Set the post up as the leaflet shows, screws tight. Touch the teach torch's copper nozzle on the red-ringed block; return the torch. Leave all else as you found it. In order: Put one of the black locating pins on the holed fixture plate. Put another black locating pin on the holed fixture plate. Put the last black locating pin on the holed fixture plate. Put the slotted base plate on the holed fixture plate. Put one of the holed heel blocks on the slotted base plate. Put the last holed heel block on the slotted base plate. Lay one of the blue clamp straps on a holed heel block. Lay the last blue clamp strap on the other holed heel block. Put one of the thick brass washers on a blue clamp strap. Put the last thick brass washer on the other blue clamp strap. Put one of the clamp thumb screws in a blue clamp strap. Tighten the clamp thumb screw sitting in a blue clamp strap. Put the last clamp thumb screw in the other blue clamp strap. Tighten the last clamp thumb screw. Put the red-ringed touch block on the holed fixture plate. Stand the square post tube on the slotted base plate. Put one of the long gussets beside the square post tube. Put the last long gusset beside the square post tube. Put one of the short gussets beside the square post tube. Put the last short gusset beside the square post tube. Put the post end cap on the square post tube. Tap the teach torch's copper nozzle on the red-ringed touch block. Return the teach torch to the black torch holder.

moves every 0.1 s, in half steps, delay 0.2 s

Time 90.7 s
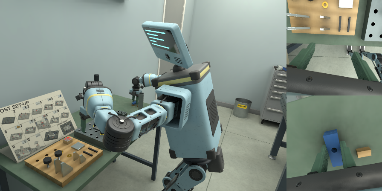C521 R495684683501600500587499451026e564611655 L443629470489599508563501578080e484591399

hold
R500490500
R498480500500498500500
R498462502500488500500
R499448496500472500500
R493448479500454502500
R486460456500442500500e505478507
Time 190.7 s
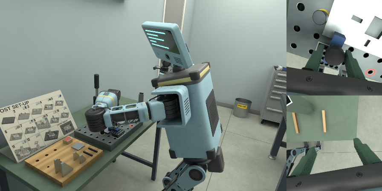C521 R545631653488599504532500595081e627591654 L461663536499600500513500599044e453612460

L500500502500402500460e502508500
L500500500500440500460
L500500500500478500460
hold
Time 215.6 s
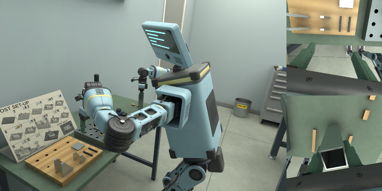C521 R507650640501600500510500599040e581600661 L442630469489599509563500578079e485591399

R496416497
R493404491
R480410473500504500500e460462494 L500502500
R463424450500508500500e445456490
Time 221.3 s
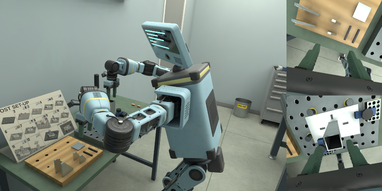C521 R458619565501600500548500588052e516578612 L433638464485599503516499599053e484593399

R567486568502496502503e549494580 L460532480499436504492
R573506573e560508587 L461534478499436504500
R575512573502496502500 L459532478500436502493
R575516573 L461534478498436502500
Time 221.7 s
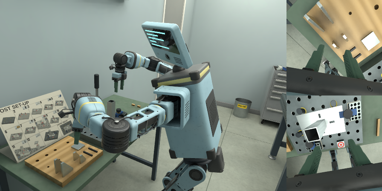C521 R471616578498600501546500589059e527576629 L425644460484599496473499596043e481594402

R573518573502496500505 L463536479498436502492
R575518573502496502500 L463538479498436502500
R575516571502496502500 L462542481497438504496
R573516571500496500500e589512555 L468546483498448502500
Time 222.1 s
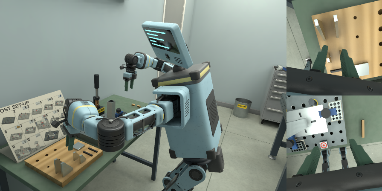C521 R489619596495600502543500590064e543580646 L415654454488598486427500568024e476597406

R573516573500496500505 L476546486500462502500e486508516
R573516573502496502500 L487532492500478502500
R573514571502496502500
R575516571502496502500
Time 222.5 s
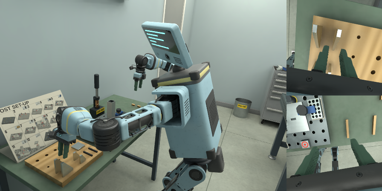C521 R503622610493600503540500592069e564583657 L411661452491598483412500548024e472599410

R573514571502496502505
R573516571
R571514571502498502500
R571514571502496502500
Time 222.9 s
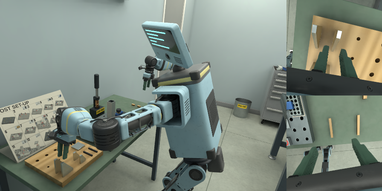C521 R519626626492600503538500593074e589588662 L411661452490598483412500548024e472599410

R573514573502496502505
R573516573502496502500
R571514571502496502500
R562512561502498502500
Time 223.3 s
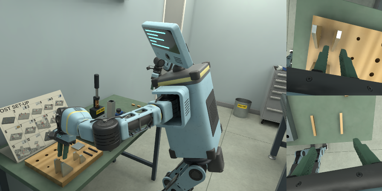C521 R535629642489599503535501594079e614591659 L411661452490598483412500548024e472599410

R550510547502498502500
R528506528
R511502510
hold
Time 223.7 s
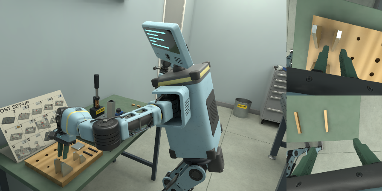C521 R546631652487599504533501594079e628591653 L411661452490598483412500548024e472599410

hold
L500508500
L500516500
L500528500
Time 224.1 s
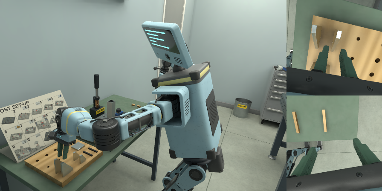C521 R546631652487599504533500594079e628591653 L411663452490598483412500548024e472599410

L500536500500498500500
L500540500
L500540500
L500534500
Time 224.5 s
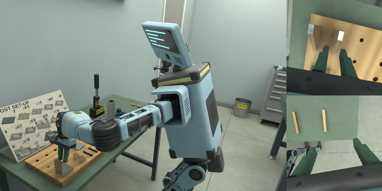C521 R546631652487599504533500594079e628591653 L411669452491598483412500547024e472601411

L500526500
L500514500
hold
hold
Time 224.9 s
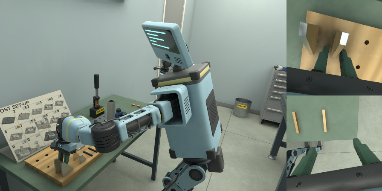C521 R546631652487599504533500594079e628591653 L411675452491598483412500547024e471603412

L500500500500500500476
hold
hold
hold
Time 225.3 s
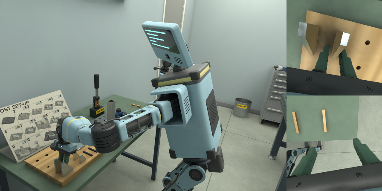C521 R546631652487599504533500594079e628591653 L411675452491598483412500547008e471603412

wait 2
L500490500
L500482500
L500474500
L500466500
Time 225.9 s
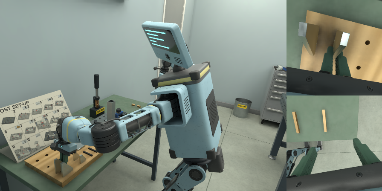C521 R546631652487599504533500594079e628591653 L411674452491598483412500547007e472602411

L503454506
L507444519
R500500502 L520438543
L529438569e481484520
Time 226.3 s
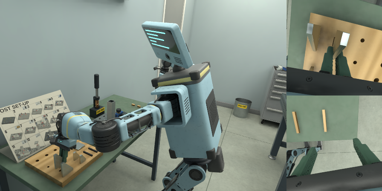C521 R546631652487599504533500594079e628591653 L411665453490598483412500547007e472600411

L535448584
R500500500 L540456590
L540460590
L540462592
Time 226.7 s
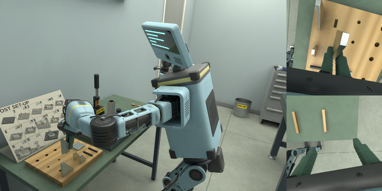C521 R546631652487599504533500594079e628591653 L419652471490598483412500547007e467598417

L540464592e465490560
L540464592e467486562
L540462592
L540464592
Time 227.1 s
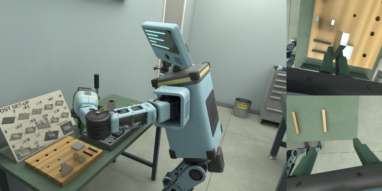C521 R546631652487599504533500594079e628591653 L427644492490598483412500547007e459596429

L540460592e473466577
L540462590e479442578
L540460590e485438581
L540462590e491446581
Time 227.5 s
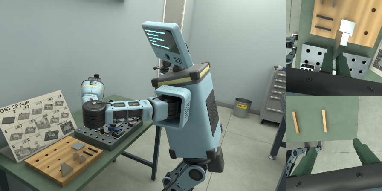C521 R546631652488599504533500594079e628591653 L435636510491598483412500547007e453589446

L540462592e498442587
L540462592e506442590
L540462592e514442591
L540464590e517456593
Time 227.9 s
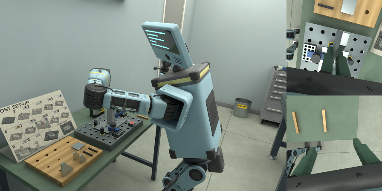C521 R546631652488599504533500594079e628591653 L443628530491598483412500547007e452576466

L540462590e524460590
L540462592e532458589
L540460592e537466594
L542466593e540482592
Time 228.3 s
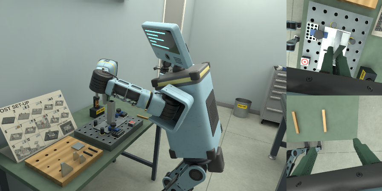C521 R546631652488599504533500594079e628591653 L453618553491598483412500547007e457566486

L542472593e544490589
L538488588e546500587
L527532566e531518565
L517576541
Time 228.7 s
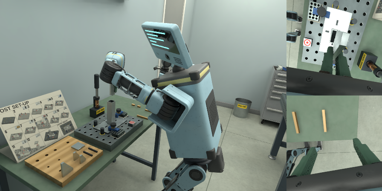C521 R546631652487599504533500594079e628591653 L461613571491598483412500547007e467564506

L504600515
L498606500
L495606493
L497606494e488550500
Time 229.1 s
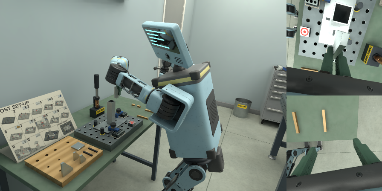C521 R546631652488599504533500594079e628591653 L463632579491598483412500547007e466574511

L497608494e490556501
L497602494e492562501
L499588494
L499566496
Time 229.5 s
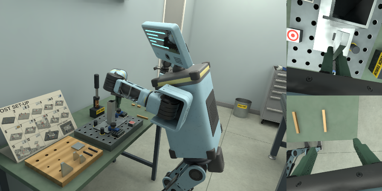C521 R546631652487599504533500594079e628591653 L462656577491598483412500547007e464587512

L500536498
hold
L500500500
hold
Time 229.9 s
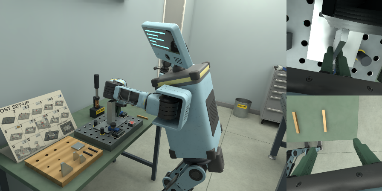C521 R546631652487599504533500594079e628591653 L462665577491598483412500547007e464593512

L498500500498500500500
L500496500494500503500
L502492500489500507500
hold
L500496502497500504500
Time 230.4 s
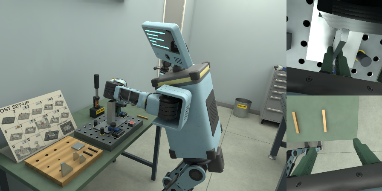C521 R546631652487599504533500594079e628591653 L462665577489597480412500547007e466592514

hold
L500500500500500500500
hold
L498502498
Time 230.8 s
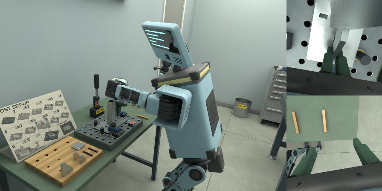C521 R546631652487599504533500594079e628591653 L462664577487597478412499547007e466592515

L497504495
L497508495
L496510497
L498510498
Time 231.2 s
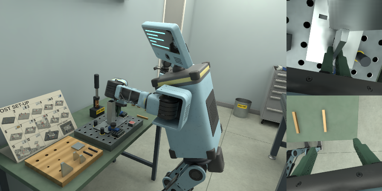C521 R546631652487599504533500594079e628591653 L462665576487597478412499547007e466593514

L500510498
L500510500
L500500500
hold
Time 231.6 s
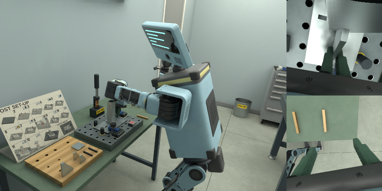C521 R546631652487599504533500594079e628591653 L461667576487597477412499547007e466594514

hold
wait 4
L502498502
hold
L502498502
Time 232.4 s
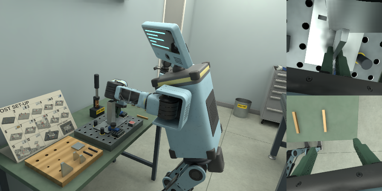C521 R546631652487599504533500594079e628591653 L461666576487597478412499547007e466594514

L502500502
L502502502
L500506500
L500510500
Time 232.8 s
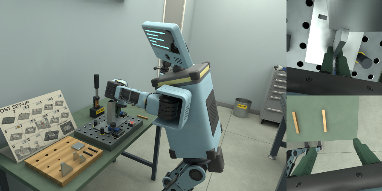C521 R546631652487599504533500594079e628591653 L462666576487597478412499547007e466593515

L500500500
hold
hold
hold
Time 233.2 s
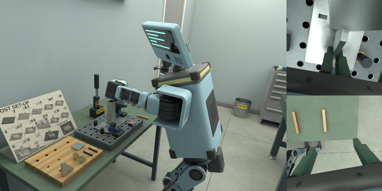C521 R546631652488599504533500594079e628591653 L462666576487597478412499547007e466594515

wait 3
L500502500
L500504500
L500506500
hold
L500508500
hold
L500506500
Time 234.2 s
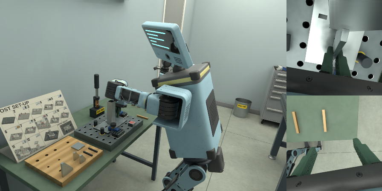C521 R546631652487599504533500594079e628591653 L462666576487597478412499547007e466594515

hold
L502506498
L500506498
L498506498
hold
L498506500
L496506499
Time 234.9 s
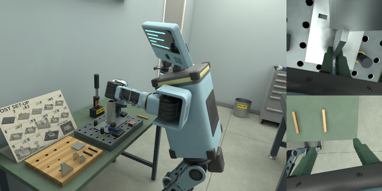C521 R546631652487599504533500594079e628591653 L462666576487597478412499547007e466594514

L498506502
hold
L500506502
L501506504
